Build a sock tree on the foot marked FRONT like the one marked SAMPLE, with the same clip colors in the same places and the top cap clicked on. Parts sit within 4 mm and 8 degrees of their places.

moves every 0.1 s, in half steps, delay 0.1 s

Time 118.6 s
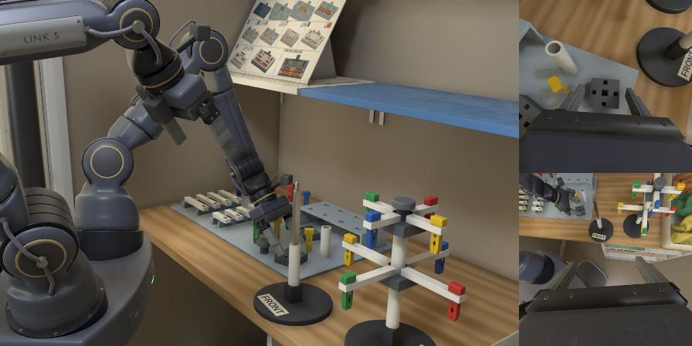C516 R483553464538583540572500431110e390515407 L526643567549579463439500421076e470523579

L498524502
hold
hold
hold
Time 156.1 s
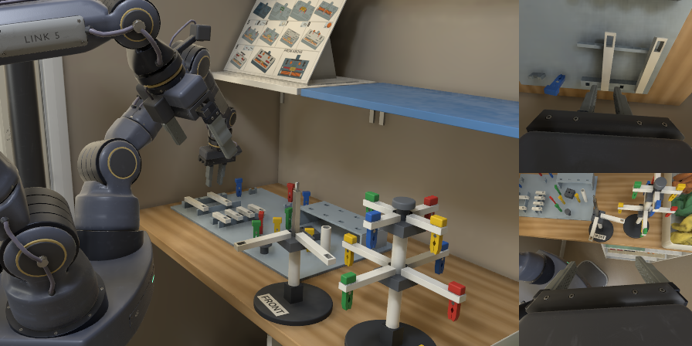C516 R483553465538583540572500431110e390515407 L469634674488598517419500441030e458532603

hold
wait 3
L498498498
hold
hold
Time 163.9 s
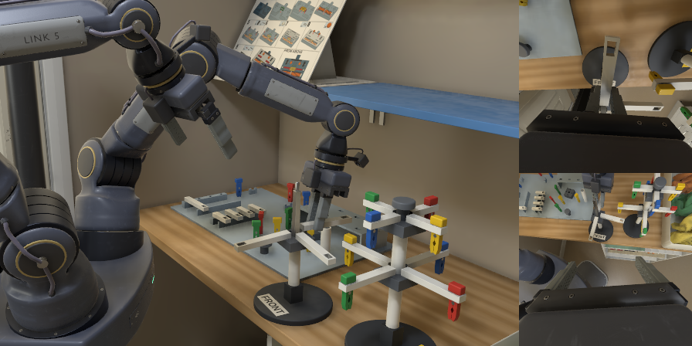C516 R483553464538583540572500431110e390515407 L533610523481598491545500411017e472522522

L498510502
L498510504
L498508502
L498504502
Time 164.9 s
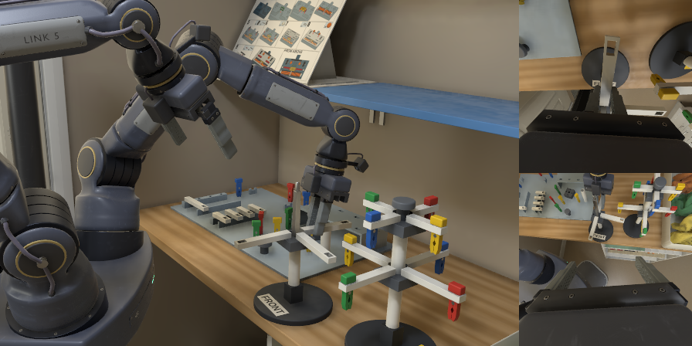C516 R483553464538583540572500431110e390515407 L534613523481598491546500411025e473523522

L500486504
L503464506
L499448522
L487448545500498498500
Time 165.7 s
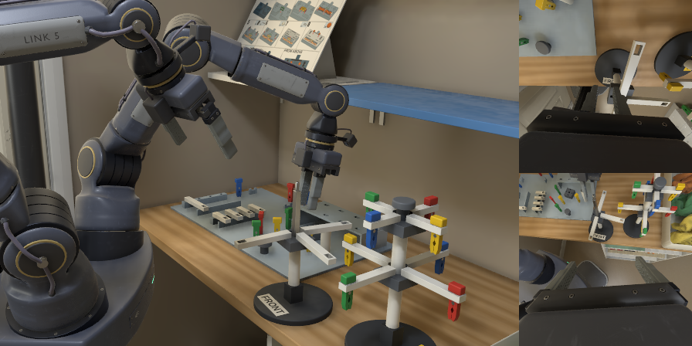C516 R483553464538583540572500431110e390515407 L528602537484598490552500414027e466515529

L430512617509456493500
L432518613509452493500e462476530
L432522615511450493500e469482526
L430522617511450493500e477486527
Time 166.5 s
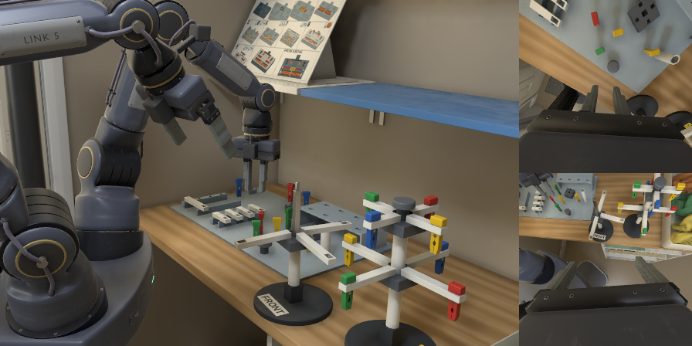C516 R483553464538583540572500431110e390515407 L500609584499600496593500464027e453505544

L430528615512452497500
L432530615512450499500
L430530617514450502500
L430530617514450502500
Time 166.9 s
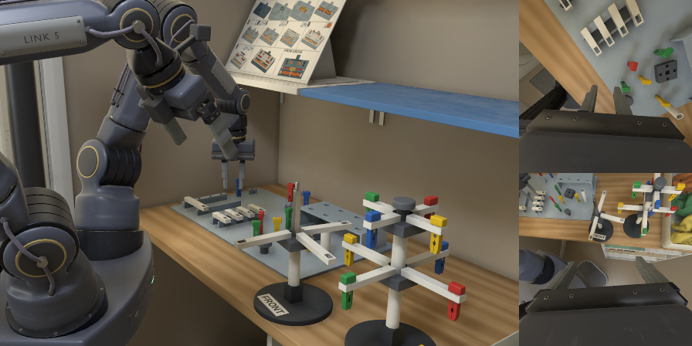C516 R483553464538583540572500431110e390515407 L486615608500600505600500500030e457507552

L430530615514452502500
L430530615512452503500
L428532614511454505500
L428536614509458505500
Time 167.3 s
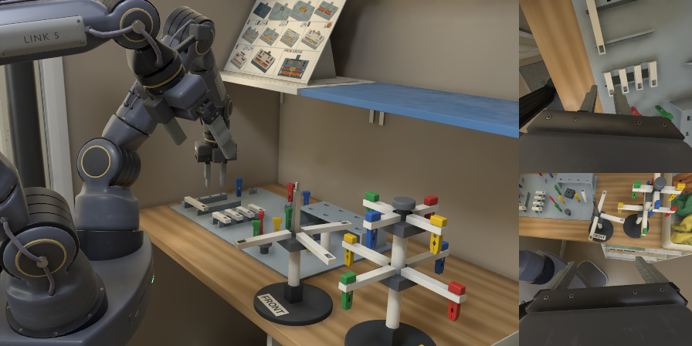C516 R483553464538583540572500431110e390515407 L469622635494599513592500539030e468516569

L431536607508468503500e531560582
L438536597506478501500e519556581
L450532579504486500500e506546569
L463526554
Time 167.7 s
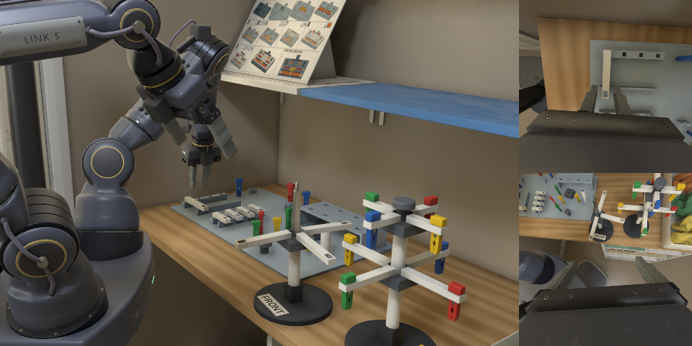C516 R483553464538583540572500431110e390515407 L457629654489598516583500556030e472526582

L476520531
L486512516502500500500
L493508507
hold
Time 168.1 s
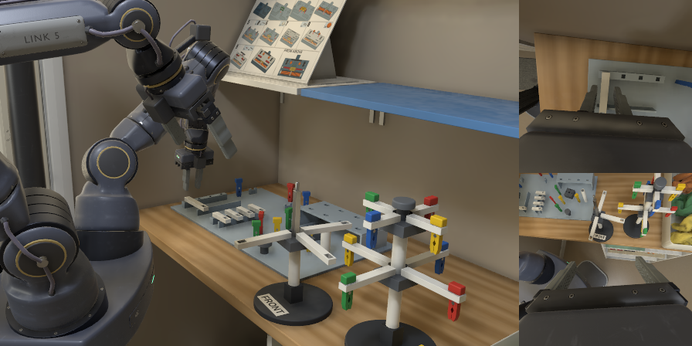C516 R483553465538583540572500431110e390515407 L452634662488598516581500559030e471531590

hold
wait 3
L500500498
hold
L498500498
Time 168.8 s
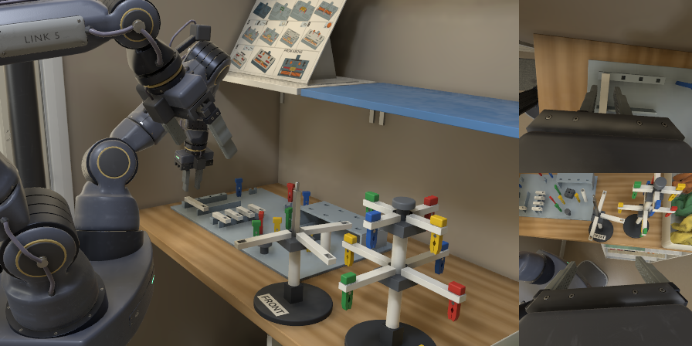C516 R483553465538583540572500431110e390515407 L452634662488598517581500559030e472531590

hold
hold
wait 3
L498516500
L498534500
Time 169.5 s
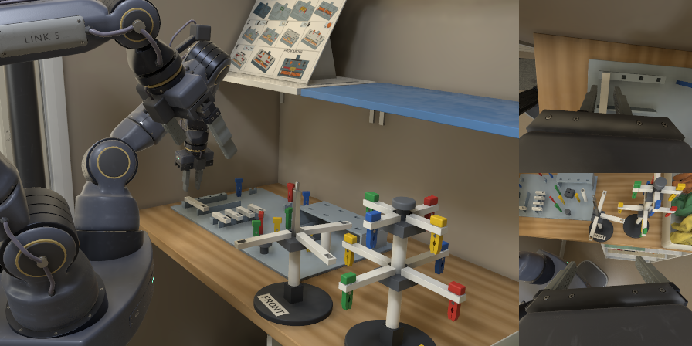C516 R483553465538583540572500431110e390515407 L452634662488598517581500559030e472531590

L496542500
L496540502
L498532502
L500524500500500500479
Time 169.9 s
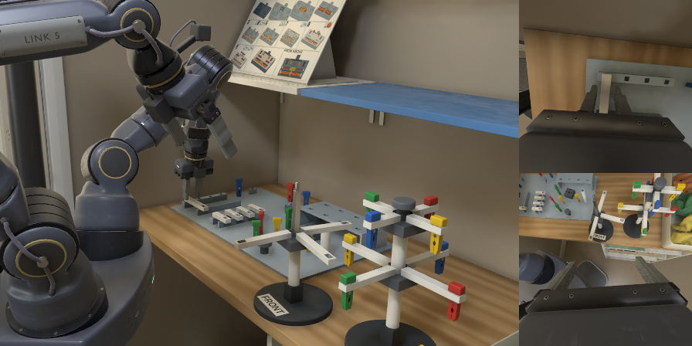C516 R483553465538583540572500431110e390515407 L452642662488598517581500559030e473535593

L498512500
hold
hold
hold
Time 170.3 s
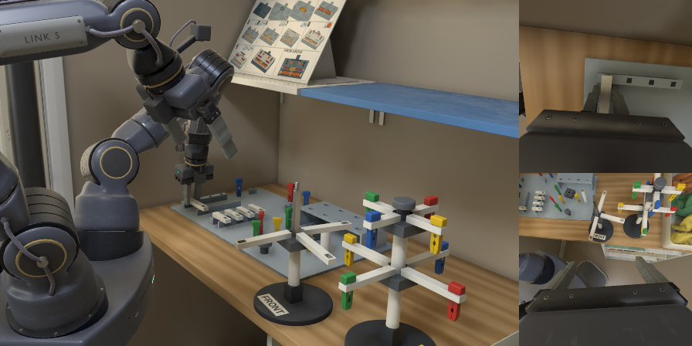C516 R483553465538583540572500431110e390515407 L452645662488598517581500559018e473537595

hold
L498496500
L498474500
L500450496
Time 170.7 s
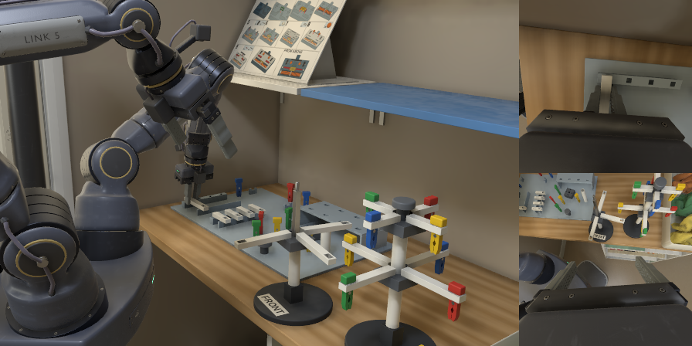C516 R483553465538583540572500431110e390515407 L452645662488598517581500559017e473537595

L508432481500502500500
L517426460500508500500
L532428433500524500500e483432421
L542436414500542500500e470426410
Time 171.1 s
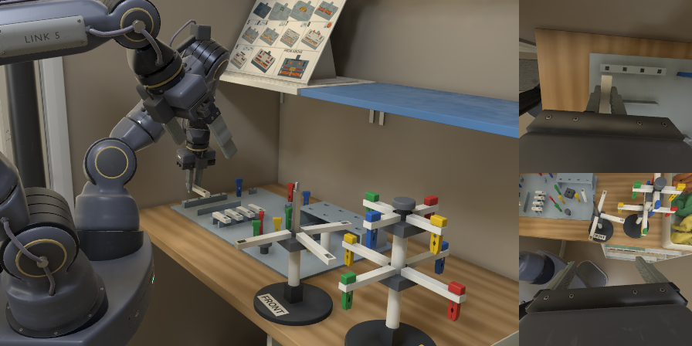C516 R483553465538583540572500431110e390515407 L454630656489598518583500555017e471528586

L547448407498558500500
L547458411498568500500
L544466415500576500500
L544472415500578500500
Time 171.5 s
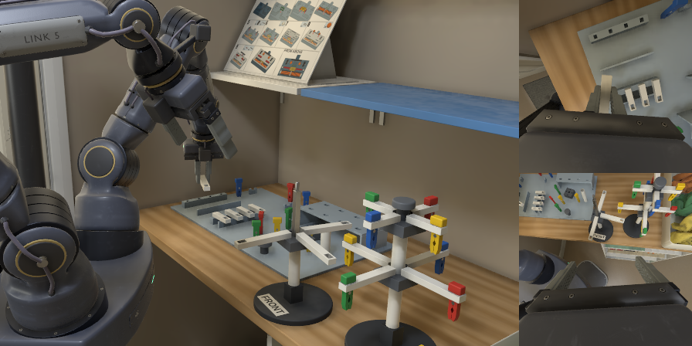C516 R483553464538583540572500431110e390515407 L465620637497598521599500515017e461512569

L544474417498578502500
L546476417498578502500
L547476413500582500500
L545478411500580498500
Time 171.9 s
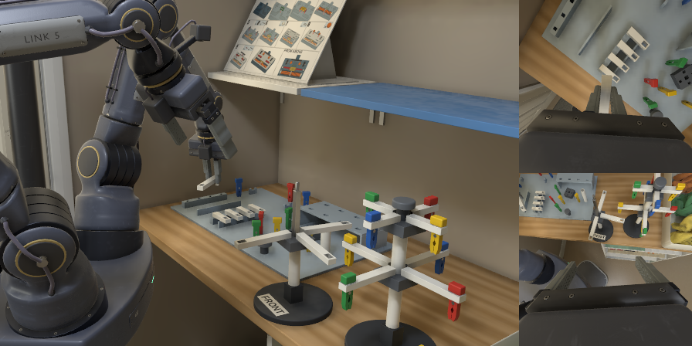C516 R483553464538583540572500431110e390515407 L474615620508598519591501459017e445503561

L545478409498580500500
L545478411498580500500
L545480409500580500500
L543482410500578500500
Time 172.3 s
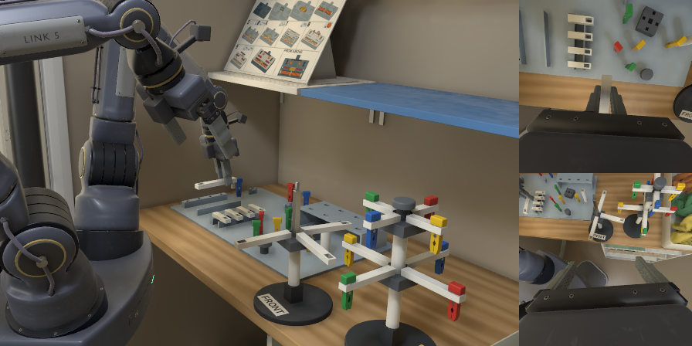C516 R483553464538583540572500431110e390515407 L484610601517598511554500416017e431500557

L543482410498580500500
L543482412498578500500
L541484410498578500500
L541484408500580500500
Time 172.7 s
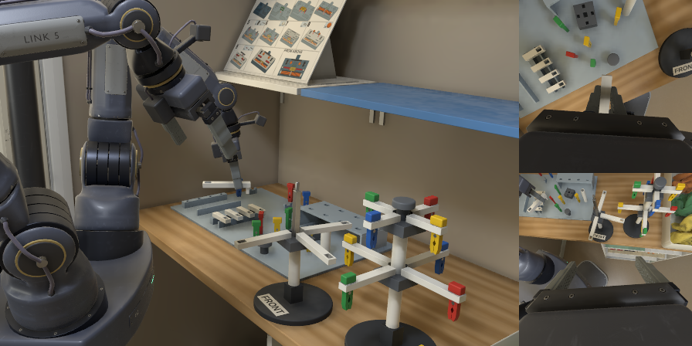C516 R483553464538583540572500431110e390515407 L494606580520598499492500400017e424500561

L540484414500578498500e511506527
L538484416498576498500e531502496
L539486412498576500500e543500477
L539488408498574500500
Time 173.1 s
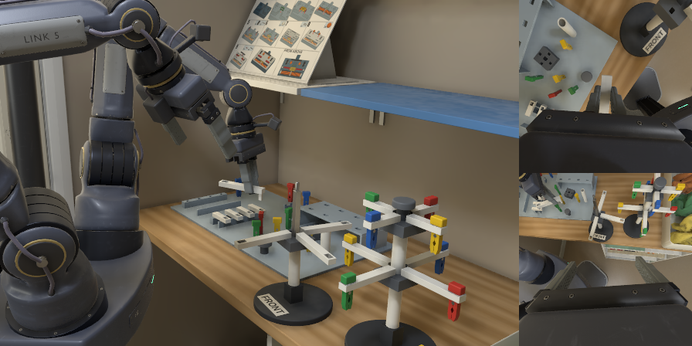C516 R483553464538583540572500431110e390515407 L502604564517598490446501416017e427501563

L544488401498568500500
L547488393498560500500
L547492397500540500500
L541498406498522500500
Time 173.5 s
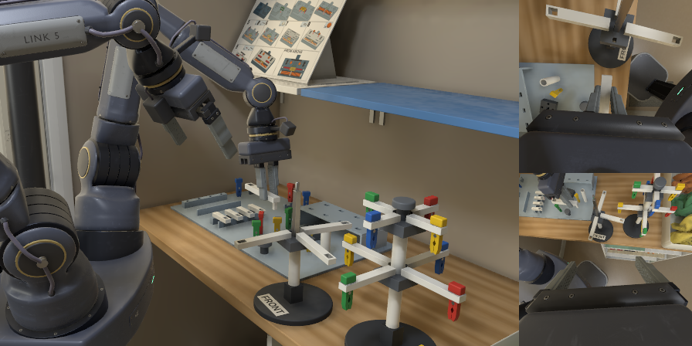C516 R483553464538583540572500431110e390515407 L511601542510598483414500449017e438501555

L533504425498510500500
L524510450e529510459
L513512475e520506470
L503512492500500498500
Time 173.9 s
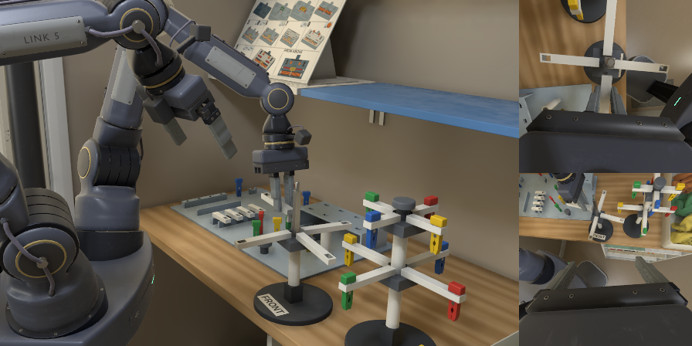C516 R483553464538583540572500431110e390515407 L518603528509598482411500455017e447503543

L498508502
hold
hold
hold
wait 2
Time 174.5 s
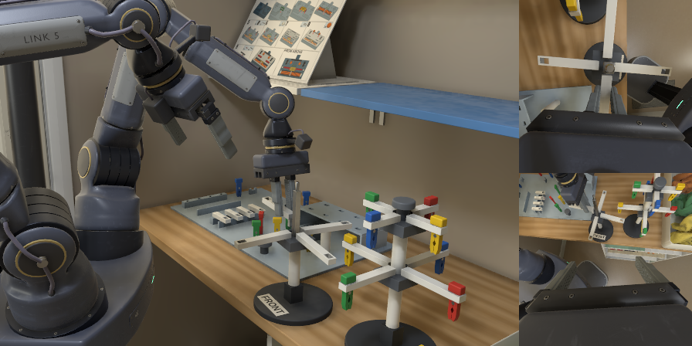C516 R483553464538583540572500431110e390515407 L518604528509598482411500455017e448503543

L498498504
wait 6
L500502504
L500506504
L500510502
L500510502
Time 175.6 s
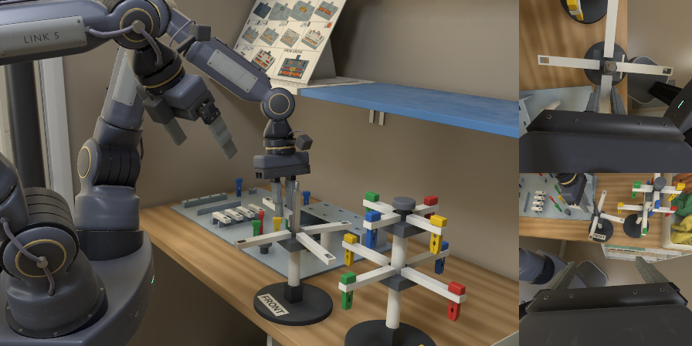C516 R483553464538583540572500431110e390515407 L519605528509598482411500455017e448504543

L500510504
L498510504
L498510502
L498510502
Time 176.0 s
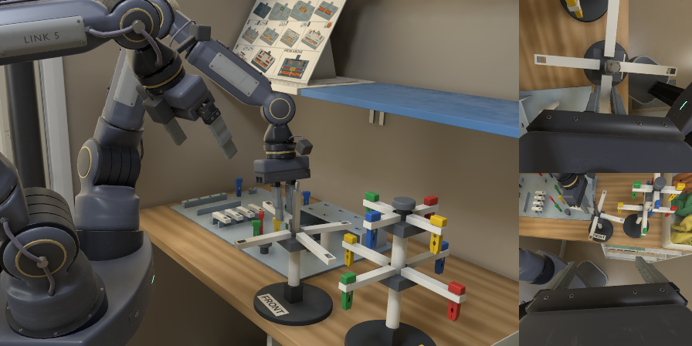C516 R483553464538583540572500431110e390515407 L519608528509598482411500455017e450504542

L498510502
L498510502
L498510502
L498510502
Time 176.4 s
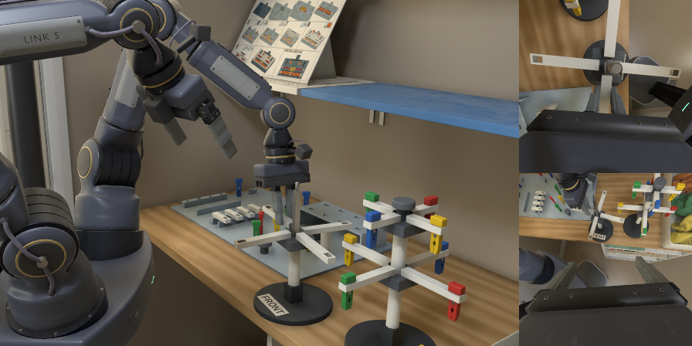C516 R483553464538583540572500431110e390515407 L519610528509598482411500455017e451505542

L498510502
L498510502
L498508504
hold
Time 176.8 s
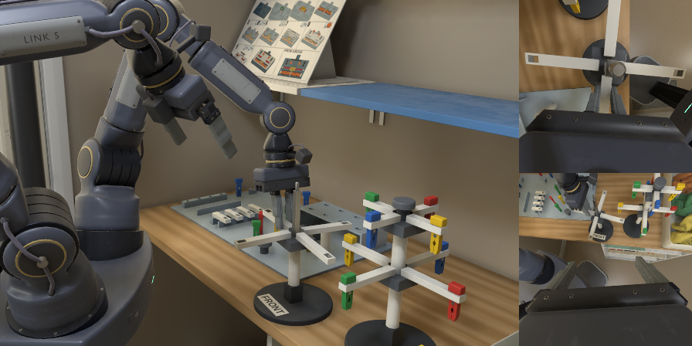C516 R483553464538583540572500431110e390515407 L519612528509598482411500455017e452505541

hold
hold
L498500502500500500510
hold
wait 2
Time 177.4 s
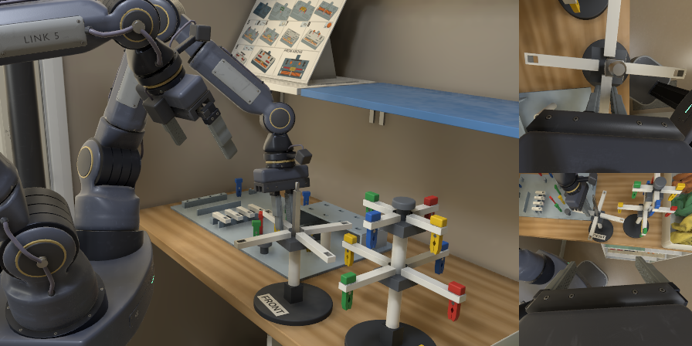C516 R483553464538583540572500431110e390515407 L519612528509598482411500455027e452505542

hold
hold
L498488504
L495468509
L501456526500496500500
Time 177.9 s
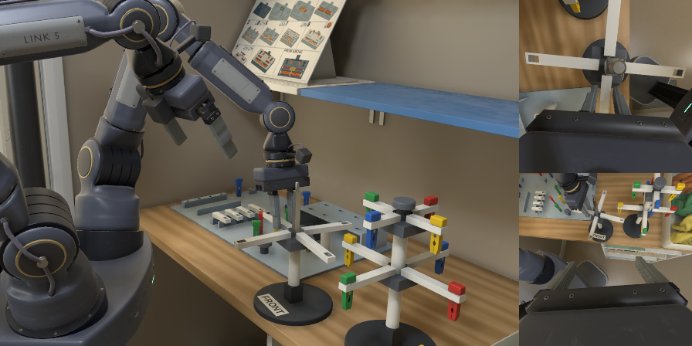C516 R483553464538583540572500431110e390515407 L519611528509598482411500455027e452505542

L510458550500488502500
L525474576500470502500e503502508
L537496599502446502500
L538522607504432502500
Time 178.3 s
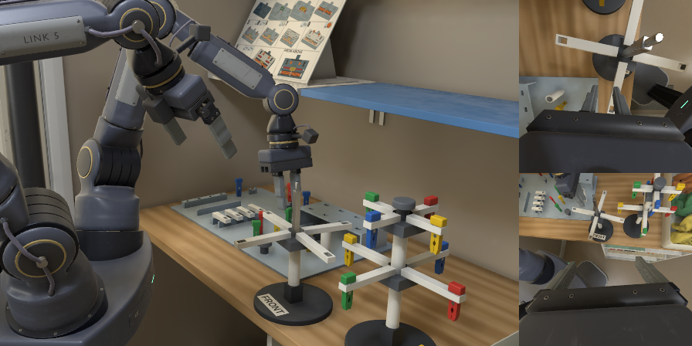C516 R483553464538583540572500431110e390515407 L523604543512598484422499438027e451504545

L537538611502424502500
L532550606502426500500
L527558608502424502500e570538486
L524560600502428502500
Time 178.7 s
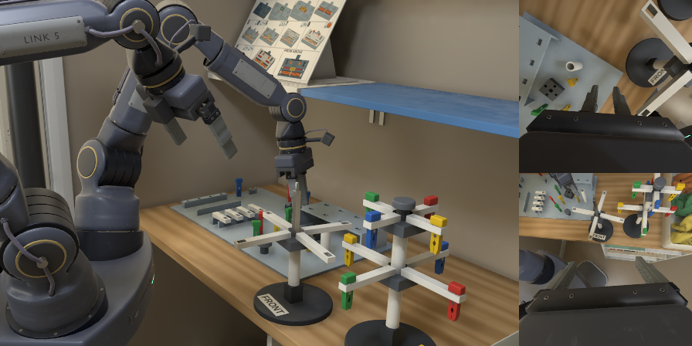C516 R483553464538583540572500431110e390515407 L530612562516598492459499409027e459508544

L523556591502438502500
L523546577502454500500
L521532557500474500500
L518520538500488500500
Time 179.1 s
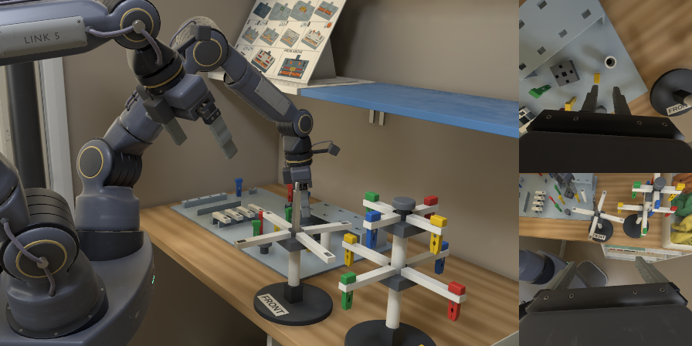C516 R483553464538583540572500431110e390515407 L535623580516599499498500400027e473517544

L510510521
L503504508
L500500502
hold
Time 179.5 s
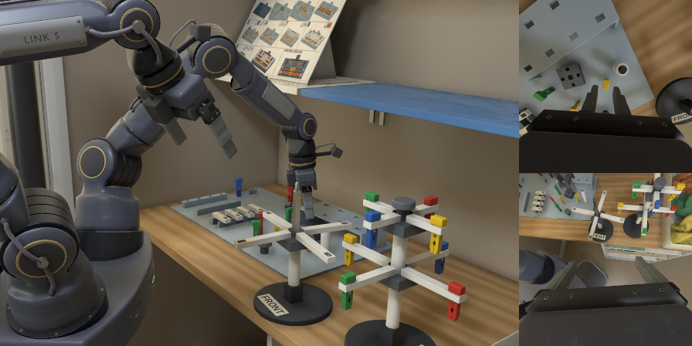C516 R483553464538583540572500431110e390515407 L537625584516599500501500400027e477521546

hold
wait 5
L500516502500506500500
L500534500500510500500
L500544502
